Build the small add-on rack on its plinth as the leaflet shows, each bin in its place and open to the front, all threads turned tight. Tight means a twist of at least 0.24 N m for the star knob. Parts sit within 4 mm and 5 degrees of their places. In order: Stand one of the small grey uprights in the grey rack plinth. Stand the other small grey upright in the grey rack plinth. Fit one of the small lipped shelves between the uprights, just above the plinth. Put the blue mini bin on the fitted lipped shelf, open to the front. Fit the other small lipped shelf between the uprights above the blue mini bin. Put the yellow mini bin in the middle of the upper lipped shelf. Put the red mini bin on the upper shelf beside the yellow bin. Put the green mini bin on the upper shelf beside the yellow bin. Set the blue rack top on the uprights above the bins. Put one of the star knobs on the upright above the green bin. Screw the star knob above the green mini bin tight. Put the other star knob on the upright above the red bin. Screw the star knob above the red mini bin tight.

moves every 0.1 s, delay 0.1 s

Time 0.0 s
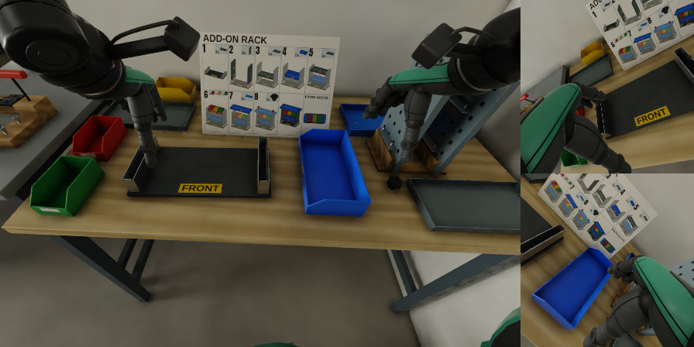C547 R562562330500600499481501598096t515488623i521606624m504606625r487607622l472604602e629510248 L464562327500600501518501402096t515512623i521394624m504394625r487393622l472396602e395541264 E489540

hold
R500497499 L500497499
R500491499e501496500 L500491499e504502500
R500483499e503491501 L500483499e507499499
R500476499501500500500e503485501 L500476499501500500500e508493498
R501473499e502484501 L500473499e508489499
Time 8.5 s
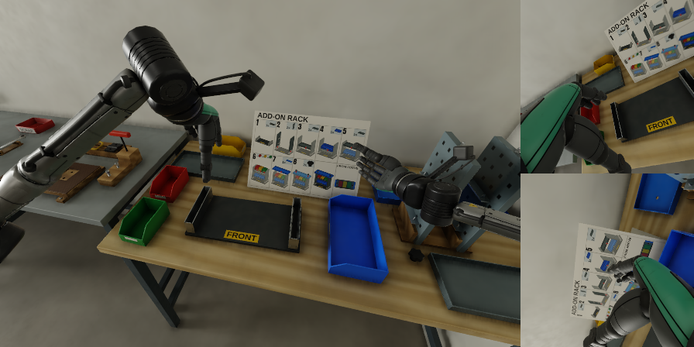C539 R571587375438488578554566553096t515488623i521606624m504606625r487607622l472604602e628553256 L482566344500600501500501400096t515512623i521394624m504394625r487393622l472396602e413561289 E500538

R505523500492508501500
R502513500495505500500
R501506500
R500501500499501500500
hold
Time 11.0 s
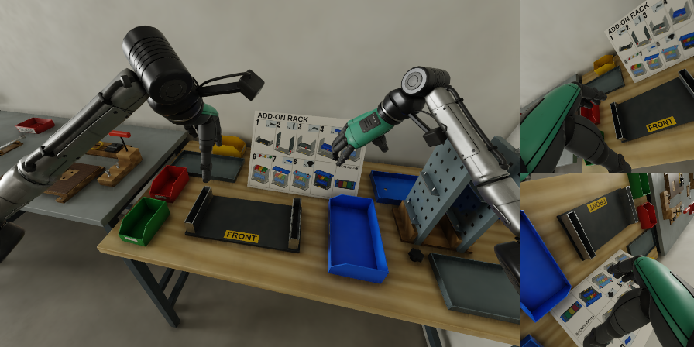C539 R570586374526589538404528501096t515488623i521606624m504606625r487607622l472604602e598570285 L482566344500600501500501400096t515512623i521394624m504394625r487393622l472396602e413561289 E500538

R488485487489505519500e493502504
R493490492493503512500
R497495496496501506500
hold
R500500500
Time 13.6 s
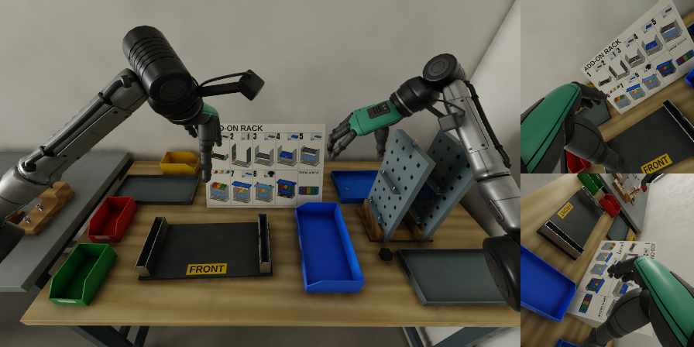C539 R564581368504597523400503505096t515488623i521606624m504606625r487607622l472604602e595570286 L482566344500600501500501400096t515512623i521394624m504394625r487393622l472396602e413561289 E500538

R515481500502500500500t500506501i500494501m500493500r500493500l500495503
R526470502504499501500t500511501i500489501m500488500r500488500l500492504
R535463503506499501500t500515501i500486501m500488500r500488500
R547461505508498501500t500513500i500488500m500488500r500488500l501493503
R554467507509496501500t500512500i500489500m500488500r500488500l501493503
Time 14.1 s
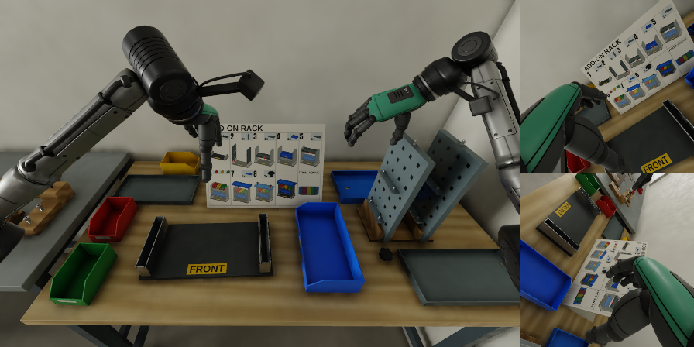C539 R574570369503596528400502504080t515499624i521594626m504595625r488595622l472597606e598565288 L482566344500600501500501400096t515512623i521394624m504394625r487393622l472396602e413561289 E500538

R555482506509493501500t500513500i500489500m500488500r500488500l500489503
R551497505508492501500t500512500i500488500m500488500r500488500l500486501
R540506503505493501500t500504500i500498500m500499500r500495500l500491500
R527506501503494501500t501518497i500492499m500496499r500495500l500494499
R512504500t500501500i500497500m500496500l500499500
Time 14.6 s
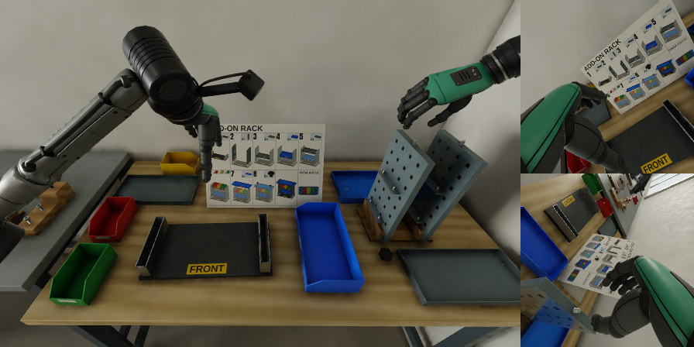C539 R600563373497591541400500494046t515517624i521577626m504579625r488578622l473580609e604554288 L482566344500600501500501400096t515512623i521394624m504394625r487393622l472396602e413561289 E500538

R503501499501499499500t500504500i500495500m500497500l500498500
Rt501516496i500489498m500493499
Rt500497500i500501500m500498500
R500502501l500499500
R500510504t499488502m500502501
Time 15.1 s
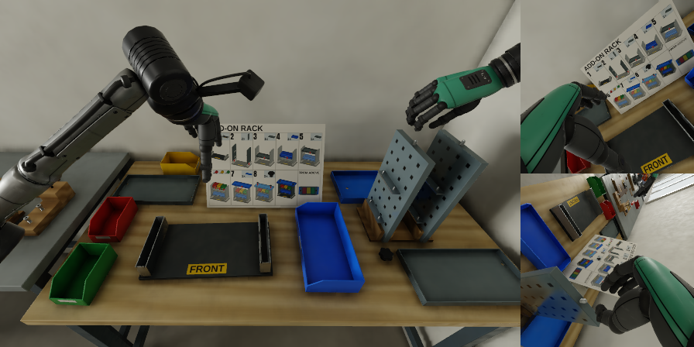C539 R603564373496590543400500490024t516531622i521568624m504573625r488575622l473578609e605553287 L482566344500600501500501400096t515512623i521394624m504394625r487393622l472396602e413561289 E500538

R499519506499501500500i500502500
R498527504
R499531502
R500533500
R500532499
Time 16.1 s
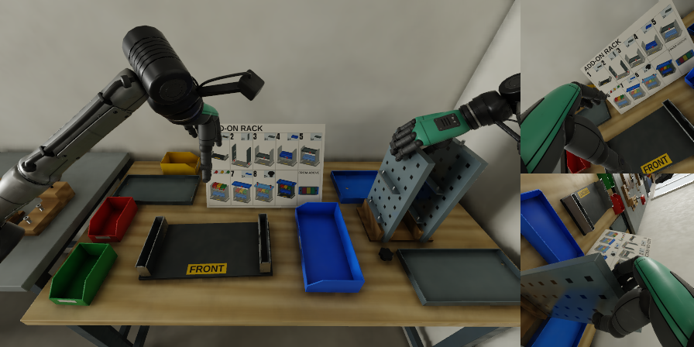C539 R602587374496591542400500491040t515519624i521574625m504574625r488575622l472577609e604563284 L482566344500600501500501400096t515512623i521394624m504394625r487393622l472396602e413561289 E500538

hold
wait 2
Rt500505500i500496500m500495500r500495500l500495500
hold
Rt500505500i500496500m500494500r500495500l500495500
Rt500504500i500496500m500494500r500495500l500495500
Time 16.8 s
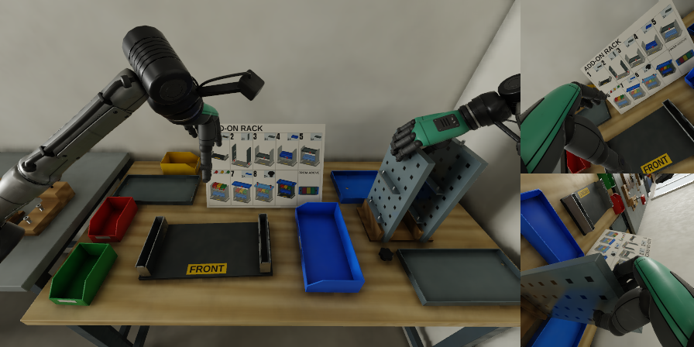C539 R602587374496591542400500491032t515523624i521571625m504570626r488571622l472573609e604563284 L482566344500600501500501400096t515512623i521394624m504394625r487393622l472396602e413561289 E500538

Rt500504500i500496500m500495500r500495500l500495500
Rt500504500i500496500m500494500r500495500l500495500
Rt500504500i500496500m500494500r500495500l500495500
Rt500504500i500496500m500494500r500495500l500495500
Rt500504500i500496500m500494500r500495500l500495500
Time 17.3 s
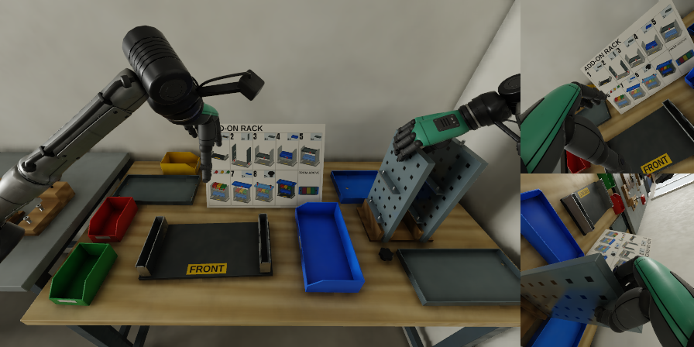C539 R602587374496591542400500491019t515529624i521565625m504561626r488563622l472565609e604563284 L482566344500600501500501400096t515512623i521394624m504394625r487393622l472396602e413561289 E500538

Rt500499500i500495500m500499499r500495500l500495500
Ri500495500r500495500l500495500
Ri500495500m500500499r500494500l500495500
Rt500509498i500497499m500497499r500496500
Rt502527491i499490496m500493498r500497499
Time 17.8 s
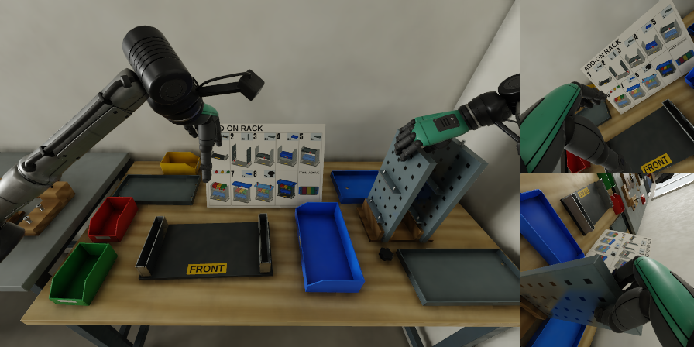C539 R602587374496591542400500491017t515527625i521559626m504559625r487556622l472557609e604563284 L482566344500600501500501400096t515512623i521394624m504394625r487393622l472396602e413561289 E500538

Rt505541481i499483492m500489496r500496498
Rt506543478i499479490m501489495r501494497
Ri499478490m501487494r501492496l501497499
hold
Rt505542478
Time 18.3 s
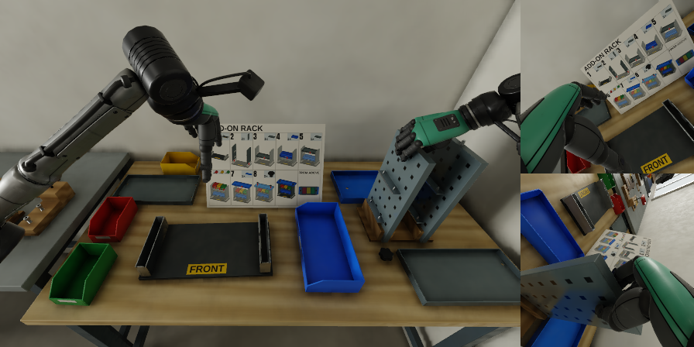C539 R602587374496591542400500491012t516531624i523558625m504557625r487556622l472555609e604563284 L482566344500600501500501400096t515512623i521394624m504394625r487393622l472396602e413561289 E500538

Rr501493497
R500495500
R500485500
R500472500
R500461499
R499458498
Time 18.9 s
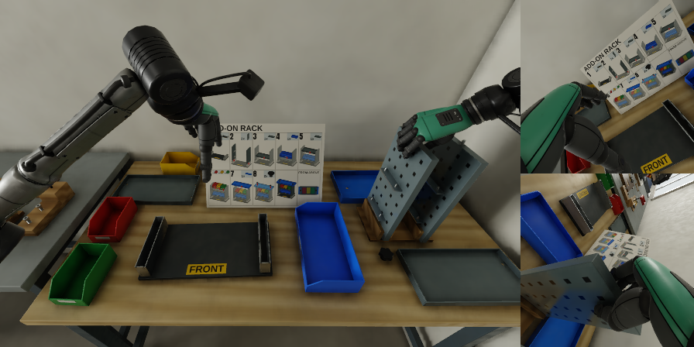C539 R602582374496591542400500491012t517531624i524558625m504557625r487556622l473555609e604560285 L482566344500600501500501400096t515512623i521394624m504394625r487393622l472396602e413561289 E500538

R499466498
R499479499t502542477i495477489
R500491499
hold
hold
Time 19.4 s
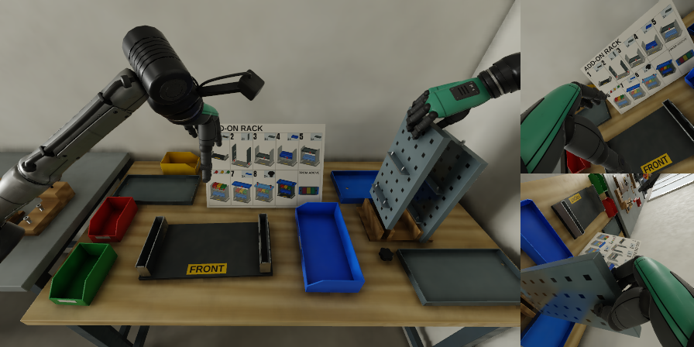C539 R602570374496591542400500491011t518532624i524559625m504557625r487555621l473554608e604554288 L482566344500600501500501400096t515512623i521394624m504394625r487393622l472396602e413561289 E500538

hold
Rt500542478
hold
R499497498
hold
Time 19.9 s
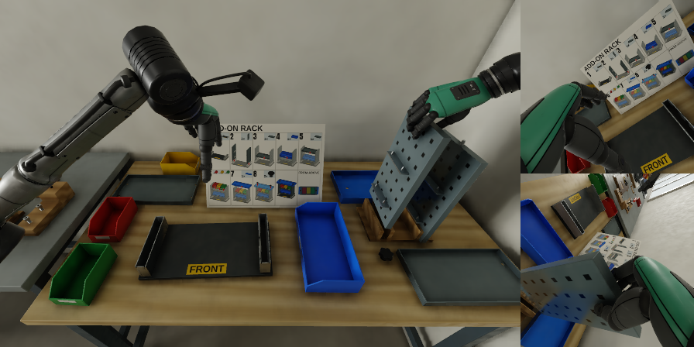C539 R602570374496591542400500491011t518532624i523559625m504557625r487555621l473554608e604554287 L482566344500600501500501400096t515512623i521394624m504394625r487393622l472396602e413561289 E500538

hold
R499497499
hold
R498496498t499542478i496476488m501487493l501500500 L498499498
R491491493 L490495495501501500500
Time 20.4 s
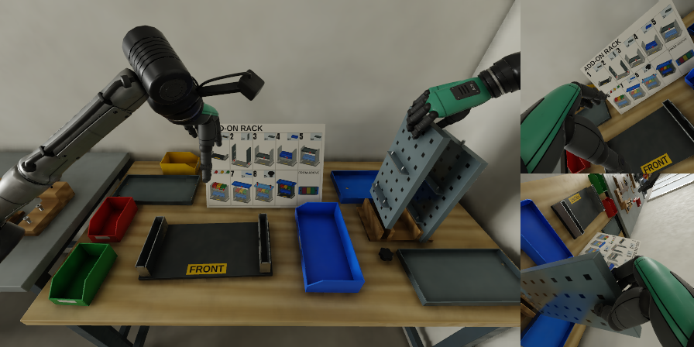C539 R602569374496591542400500491011t518532624i523559625m504557625r487555621l473554608e604555287 L482566344500600501500501400096t515512623i521394624m504394625r487393622l472396602e413561289 E500538

R483485487501500500500 L480489492502501500500
R472479482501501499500e508515488 L467480485504503500500e466485480
R463476479501501499500e510512487 L458472479505504500500e457479472
R456478479501500499500e505511491 L453464473505506499500e457480465
R453481482502499500500 L454460470505509499500e462483461
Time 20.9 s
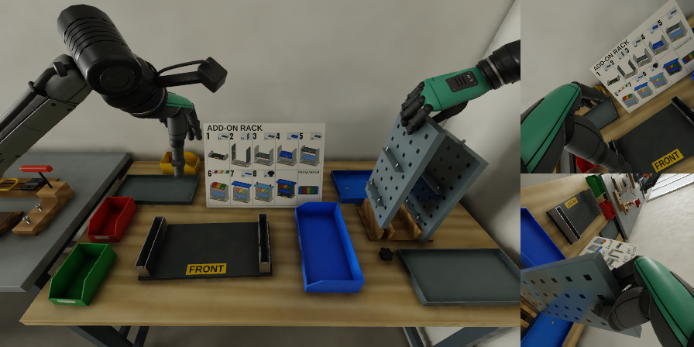C539 R592563368498590543400501493011t517532624i523559625m504557625r487555621l474554608e607560283 L470559338500600506496506400096t515512623i521394624m504394625r487393622l472396602e401556281 E500538

R452484486502499500500 L456457468505511499500e464481456
R452487488 L458455468506512499500
R451490489501498500500t498541478i497475488l499500500 L460455467506513499500e472484451
R451493489501498500500 L462459467505513499500e478488452
R454495490502498500500 L466468472505512498500
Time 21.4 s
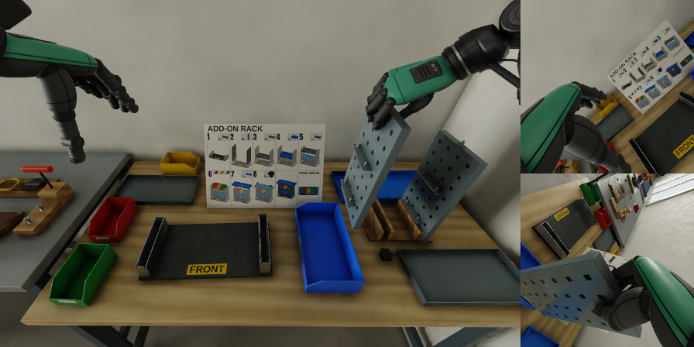C539 R568556361498589545400503491011t517532624i522559625m503557625r487555621l473554608e604565283 L448538323504599516478516404096t515512623i521394624m504394625r487393622l472396602e383548258 E500538

R458497492i500476489r502494498 L472476478505511498500e492505469
R458499492501498500500 L473490484505510498500
R455501491501498499500 L469507490506509497500
R451504490502497499500 L467528499506506497500
R450506489 L472544508505502497500
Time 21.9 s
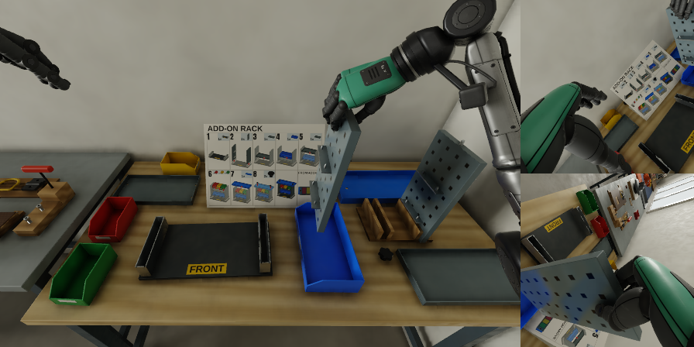C539 R545556357498588547401504488011t516532624i518559625m503557625r488554622l473554608e596568287 L433529313511596525461527412096t515512623i521394624m504394625r487393622l472396602e382559249 E500538

R451509487501497500500 L480554514504499498500
R453511486502497500500 L486559519503497499500
R455513485 L489561521503495499500
R458515484502498500500t498541479i502476489m502486493r500495498 L491559521502494499500
R464514485 L493556521502494500500
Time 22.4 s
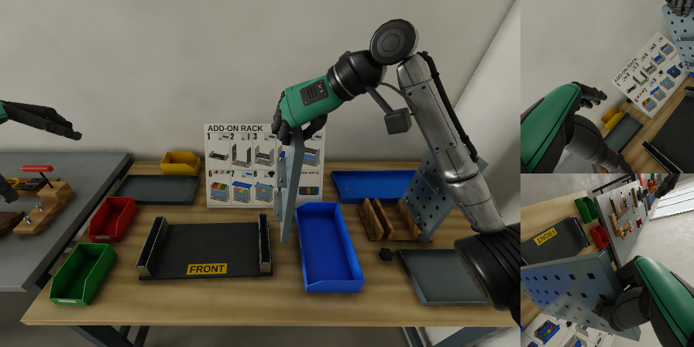C539 R520562350497587549401505484011t516532624i518559625m503557625r488554622l473554608e587573290 L423555321515593533463536414096t515512623i521394624m504394625r487393622l472396602e399589241 E500538

R473511487501498500500 L494552520502494500500
R484506492 L496543516502495500500
R494501496 L498530511501496500500
L499517507
R501498499 L500507503
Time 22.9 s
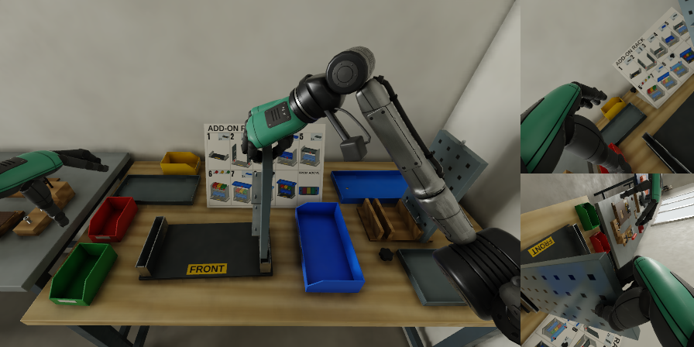C539 R508567345495587550402505482011t516532624i519559625m506557625r488554622l473554608e583576289 L420578331512592537471539412096t515512623i521394624m504394625r487393622l472396602e411599230 E500538

hold
hold
hold
hold
hold
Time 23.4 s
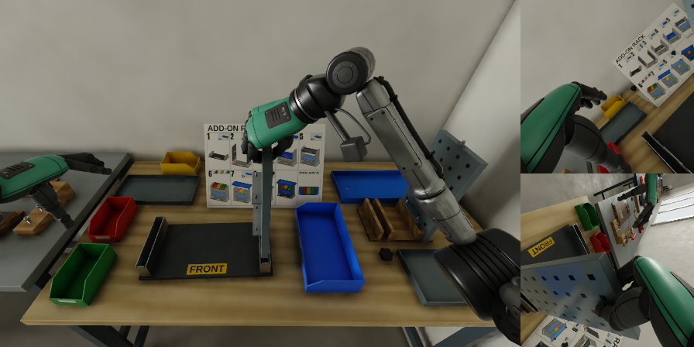C539 R508568345495586550402505482011t516532624i519559625m506557625r488554622l473554608e583576289 L420580332512592537472539412096t515512623i521394624m504394625r487393622l472396602e412600230 E500538

R501498499 L501499499
R501498499t497541479r501494497
L500499499
hold
hold
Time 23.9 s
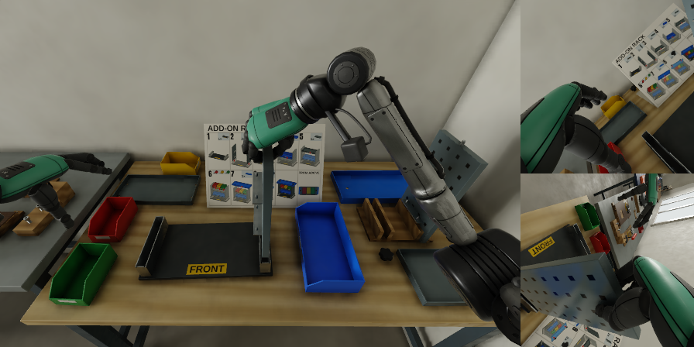C539 R508568345495586550402505482011t515532624i519559625m506557625r488555622l473554608e583576289 L420580331512592537472539412096t515512623i521394624m504394625r487393622l472396602e412600230 E500538

R499501498503499500500
R499504496504498500500
R499504496503498500500
hold
hold
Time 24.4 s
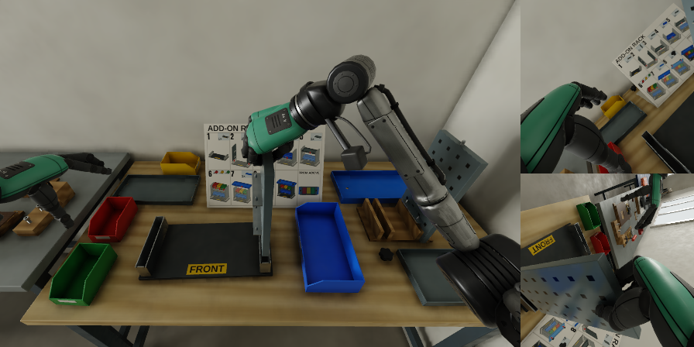C539 R508569345494585553402506480012t515532624i519559625m506557625r488555622l473554608e584578288 L420580331512592537472539412096t515512623i521394624m504394625r487393622l472396602e412600230 E500538

hold
R499499499
R499501498
R499503498501501500500
R499503498
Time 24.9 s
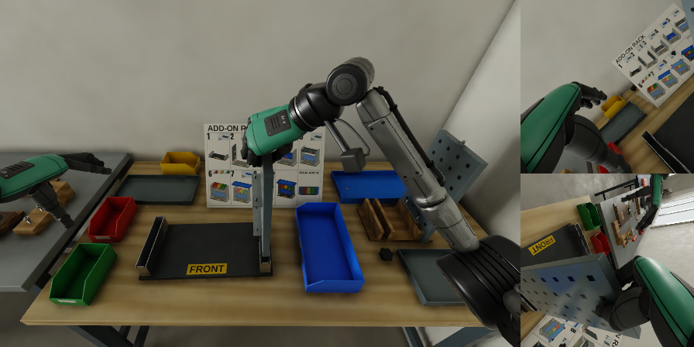C539 R507570345494585553402506480012t515532624i519559625m506557625r488555622l473554608e584578287 L420580331512592537472539412096t515512623i521394624m504394625r487393622l472396602e412600230 E500538

R500504498
R500504499
R500504498
R500503497
R500502495
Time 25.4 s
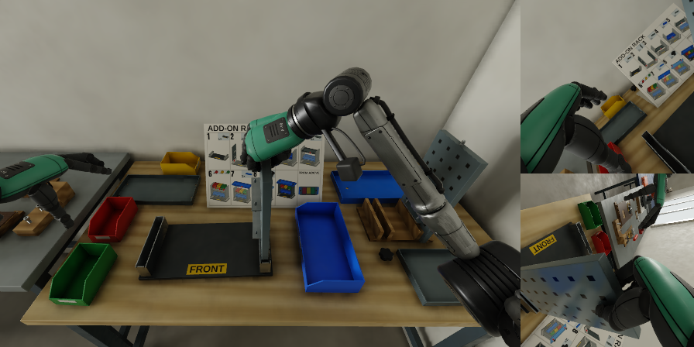C539 R507573344495584553402506481012t515532624i519559625m506557625r488555622l473554608e585580286 L420580331512592537472539412096t515512623i521394624m504394625r487393622l472396602e412600230 E500538

R500502494
R500502496500500500500
R500503499m499485491r500495498
R500503502499500500500
R500503502
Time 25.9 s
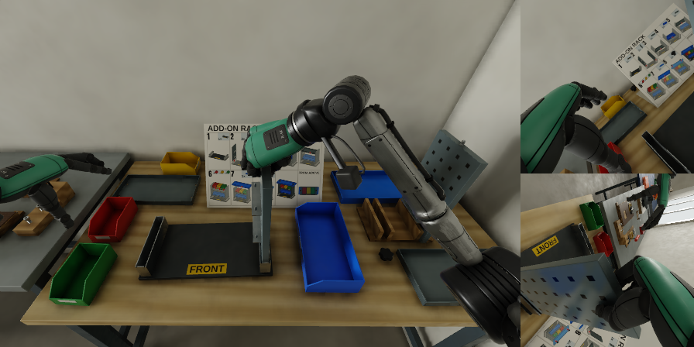C539 R507575343495584553402506481011t515532624i519559625m505557625r488555622l473554608e585581285 L420580331512592537472539412096t515512623i521394624m504394625r487393622l472396602e412600230 E500538

R500503502499500500500t499541479m501486492r501494497
R500503502499500500500
R500502503499500500500
R500502503499500500500
R500502503499500500500
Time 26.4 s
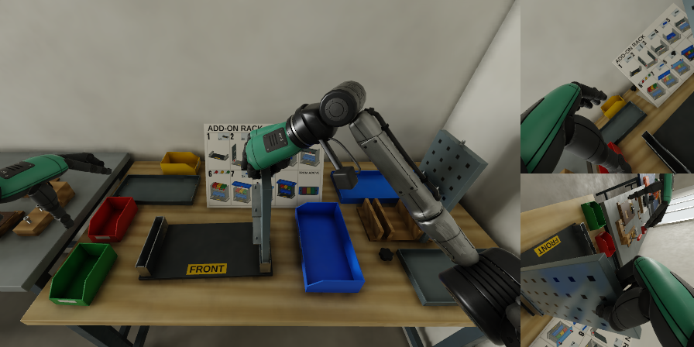C539 R507578345495586551402506481011t514532624i518559625m503557625r487555622l473554608e585581285 L420580331512592537472539412096t515512623i521394624m504394625r487393622l472396602e412600230 E500538

R500502504499500500500
R500502504499500500500
R500502503499500500500
R500502503499500500500
R500502503499500500500
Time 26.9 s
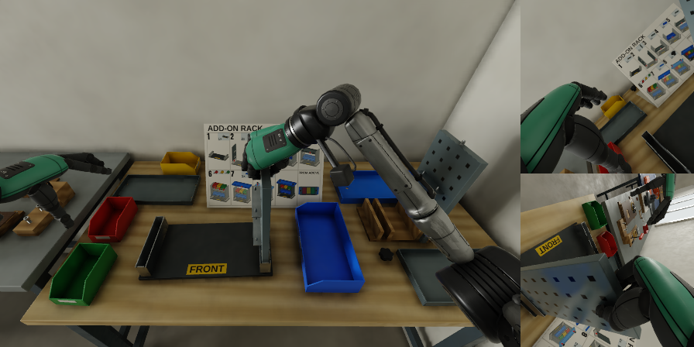C539 R507580347495587549402505480011t514532624i518559625m503557625r487555622l473554608e584581285 L420580331512592537472539412096t515512623i521394624m504394625r487393622l472396602e412600230 E500538

R500502503498500500500
R500502504
R500501504499500500500
R500502503499500500500
R500502503499500500500
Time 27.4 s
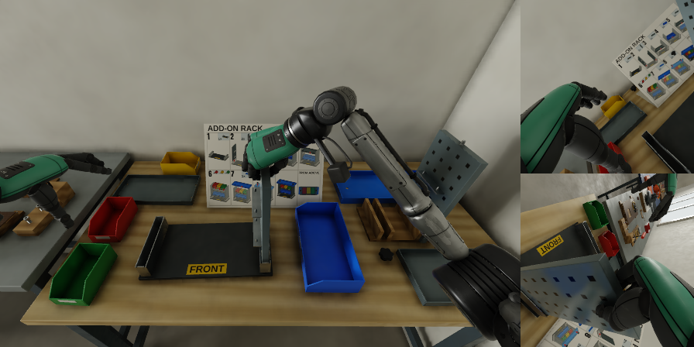C539 R507583349495589546402505480011t514532624i518559625m503557625r487555622l473554608e583581286 L420580331512592537472539412096t515512623i521394624m504394625r487393622l472396602e412600230 E500538

R500502503499500500500
R500502502
R500504500
R500504499
R500504499
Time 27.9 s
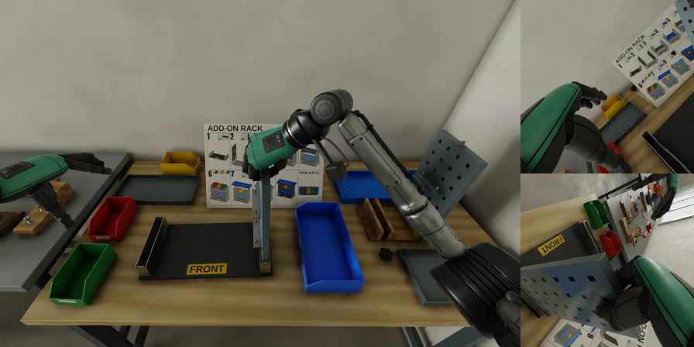C539 R507585350495590544402505480011t514532624i518559625m503557625r487555622l473554608e582581286 L420580331512592537472539412096t515512623i521394624m504394625r487393622l472396602e412600230 E500538

R500503500
R500503500500500500500
hold
R500498500500500500500
hold
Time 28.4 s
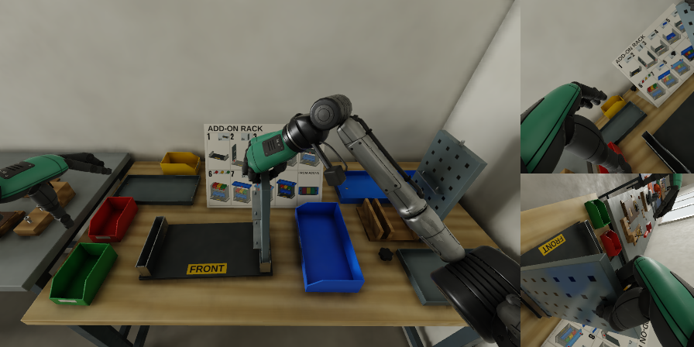C539 R507586351495589545402504480011t514532624i518559625m503557625r487555622l473554608e582581286 L420580332512592537472539412096t515512623i521394624m504394625r487393622l472396602e412600230 E500538

hold
Rt499540479r501495498
hold
hold
R500500500500500500500t498522492i501487495m501492496r500497499
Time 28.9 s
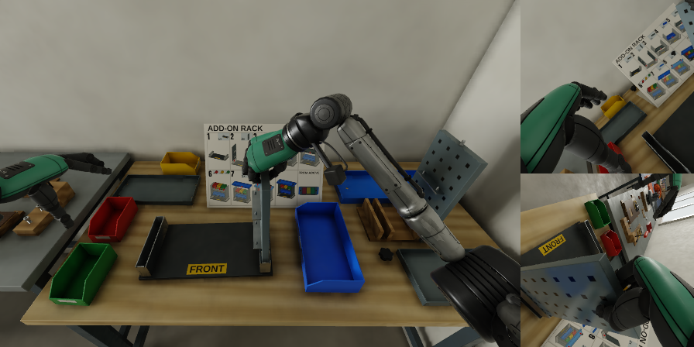C539 R507586351495590544402504480012t514532624i518559625m503557625r488555622l473554608e582581286 L420580331512592537472539412096t515512623i521394624m504394625r487393622l472396602e412600230 E500538

Rt500500501i500499500m500499500r500499500
Rt500499500i500501500m500501500r500501500l500501500
Rt500499499i500502500m500502500r500502500l500502500
Rt499500499i500502500m500502500r500503500l500503500
Rt499499500i499503500m500503500r500503500l500504500
Rt500494500i500508500m500508500r500512500l500513501
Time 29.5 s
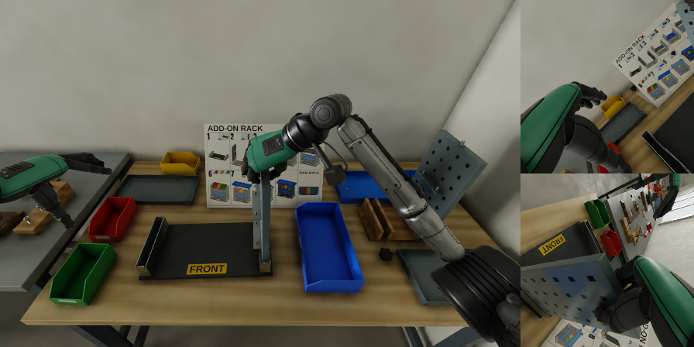C539 R507586351495590544402505480017t514528624i518562625m503559625r487557622l473556608e582581286 L420580331512592537472539412096t515512623i521394624m504394625r487393622l472396602e412600230 E500538

Rt500490500i501513500m500514500l500518501
Rt501492500i502510500r501510499
Ri502505500r500509500l500509500
Ri502501500
hold
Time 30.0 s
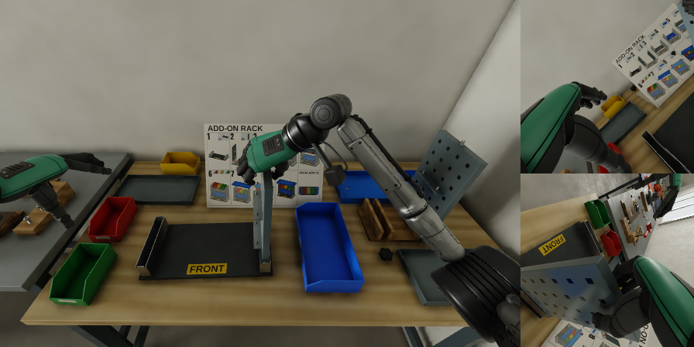C539 R507586351495590544402505480040t515519624i520574625m503574625r488573622l472576610e582581286 L420580331512592537472539412096t515512623i521394624m504394625r487393622l472396602e412600230 E500538

Rr500501500
R500499500
Rt500501500
hold
R500496500
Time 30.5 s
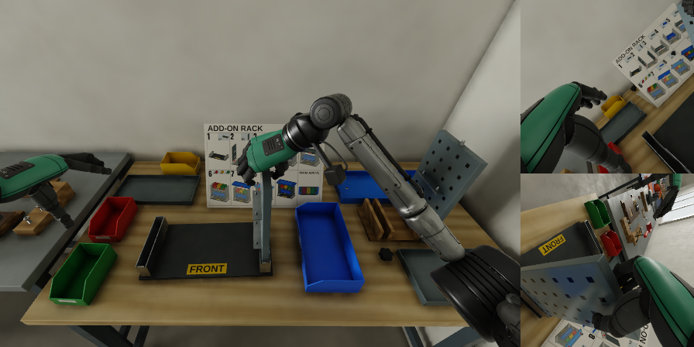C539 R507586351495590544402505480040t515519624i521574625m503574625r487575622l472577610e582581286 L420580331512592537472539412096t515512623i521394624m504394625r487393622l472396602e412600230 E500538

R500488500
R500478500
R500472500
R500469500
R500468500
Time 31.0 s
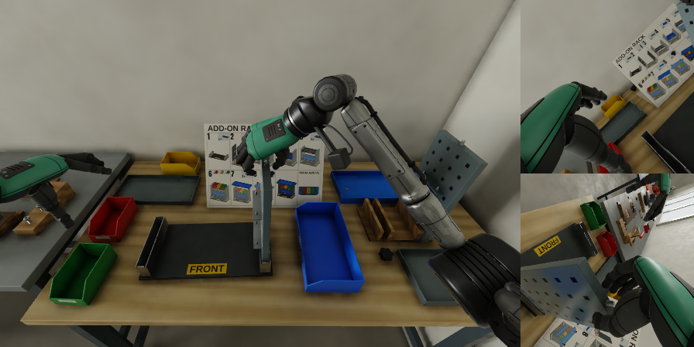C539 R507577351495589544402505480040t515519624i521574625m503574625r487575622l472577610e582578288 L420580331512592537472539412096t515512623i521394624m504394625r487393622l472396602e412600230 E500538

R500472500
R500478500
R500486500
hold
hold
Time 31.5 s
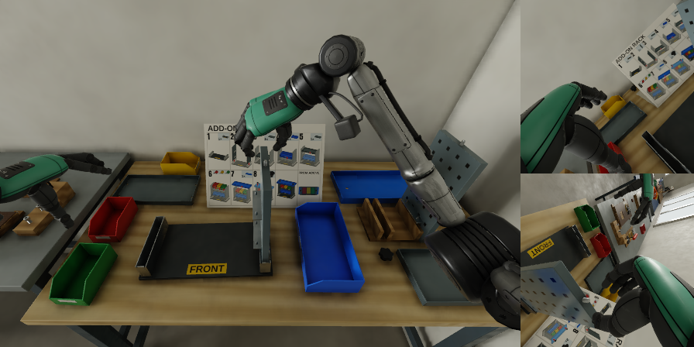C539 R507566351495590544402505480040t515519624i521574625m503574625r487575622l472577610e580572293 L420580331512592537472539412096t515512623i521394624m504394625r487393622l472396602e412600230 E500538

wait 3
R500500500
hold
hold
R500500500
R503495501499503500500
R509487503499509500500
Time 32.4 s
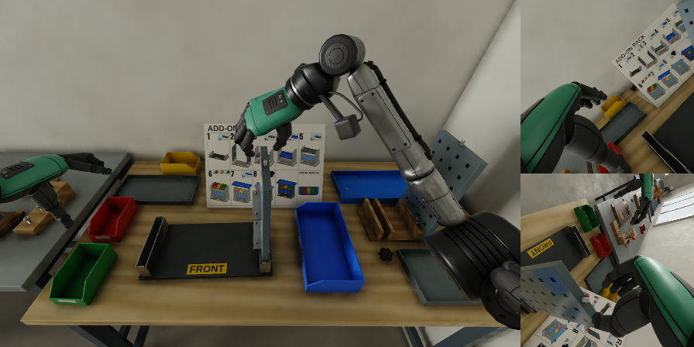C539 R507566351495590544402505480040t515519624i521574625m503574625r487575622l472577610e580572293 L420580331512592537472539412096t515512623i521394624m504394625r487393622l472396602e412600230 E500538

R517474506498517500500
R526462510497525500500
R533454515496531501500
R537450520496534501500
R539449524496535501500
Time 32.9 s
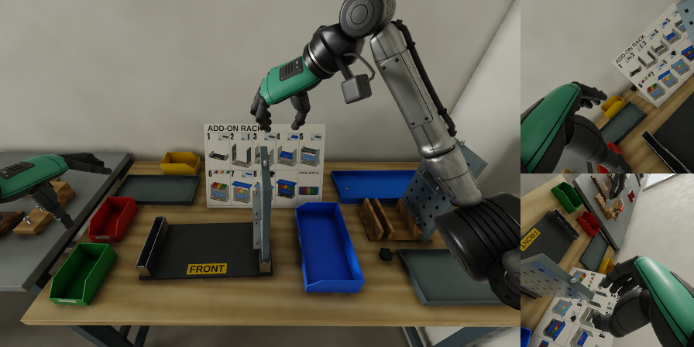C539 R517552355509592539401504513040t515519624i521574625m503574625r487575622l472577610e582563296 L420580332512592537472539412096t515512623i521394624m504394625r487393622l472396602e412600230 E500538

R541450528496536502500
R542454531496536503500
R544458535496536504500
R547464538496536504500
R550471540497537505500
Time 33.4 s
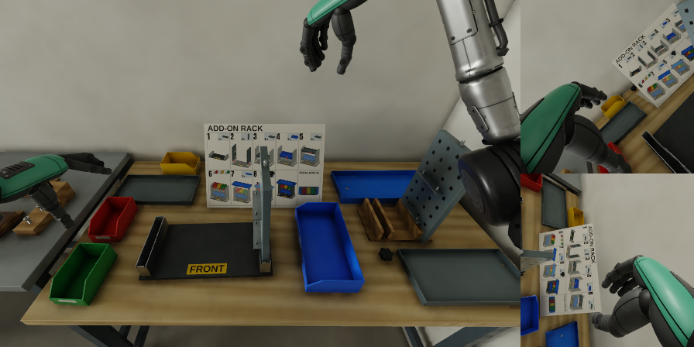C539 R539528369524595520428503569040t515519624i521574625m503574625r487575622l472577610e581542301 L420580331512592537472539412096t515512623i521394624m504394625r487393622l472396602e412600230 E500538

R553482540498538506500
R556492537499539506500
R559504532500539506500
R560514525501539505500
R560524516501539505500
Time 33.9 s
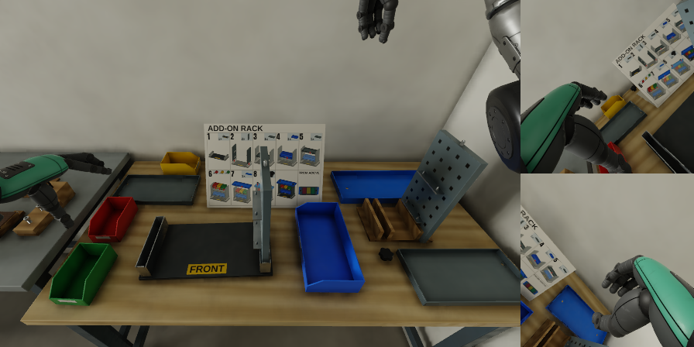C539 R566520387518598500487503599040t515519624i521574625m503574625r487575622l472577610e578524301 L420580331512592537472539412096t515512623i521394624m504394625r487393622l472396602e412600230 E500538

R560531508502539505500
R559537501503539504500
R557541494503539503500
R555542488503538502500
R553543484503537502500
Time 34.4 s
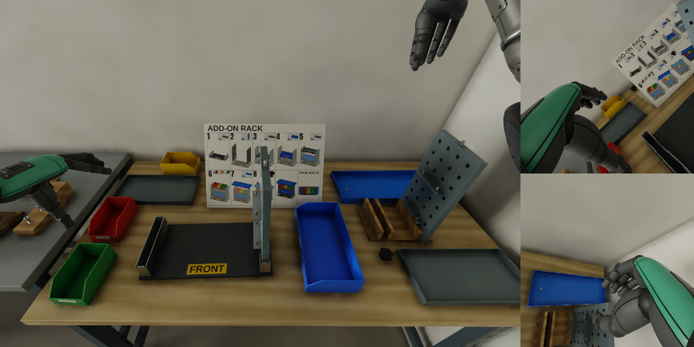C539 R596536391506600494554502584040t515519624i521574625m503574625r487575622l472577610e585530300 L420580331512592537472539412096t515512623i521394624m504394625r487393622l472396602e412600230 E500538

R551543480503536502500
R550543476503535501500
R546540475503533500500
R541537476502530500500e517517489
R532529480501524500500
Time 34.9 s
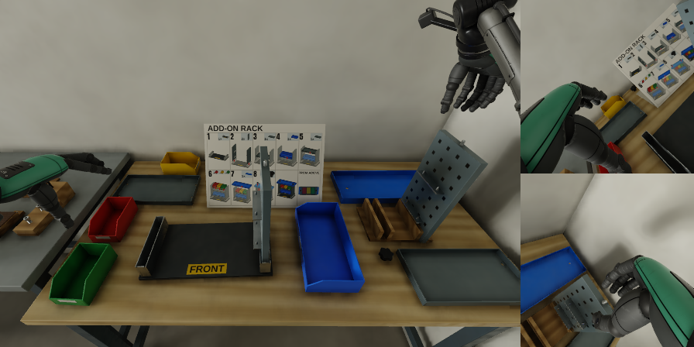C539 R622558380500600498593500536040t515519624i521574625m503574625r487575622l472577610e597545294 L420580331512592537472539412096t515512623i521394624m504394625r487393622l472396602e412600230 E500538

R522521485501517500500
R512511492501510500500
R504505497
hold
hold
